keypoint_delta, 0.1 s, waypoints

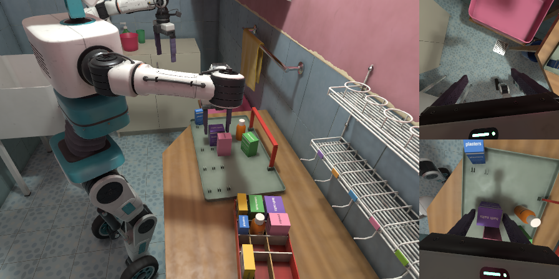R 41 617 865, 0 100 0, 99 0 16, 81. L -220 461 1313, 0 100 0, 65 0 -76, 128. Base. Camera 687, 1 61 79, 100 -2 0

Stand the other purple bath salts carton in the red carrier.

R500499500522501504477501496 L501501500 B500500500
